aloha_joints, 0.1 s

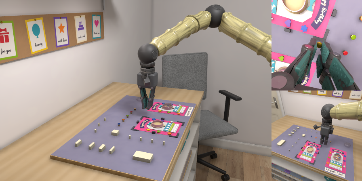R joints 120 29 60 103 113 72 -25, 721 -49 76, 0 0 -100, 100 -1 0, 12. Torso joints 540. Camera 395 978 498, 33 -89 -31, -94 -35 -1
[2.091, 0.506, 1.050, 1.804, 1.970, 1.249, -0.443, 0.10, 0.540]

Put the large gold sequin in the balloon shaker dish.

[2.111, 0.476, 1.064, 1.882, 1.979, 1.225, -0.345, 0.08, 0.540]
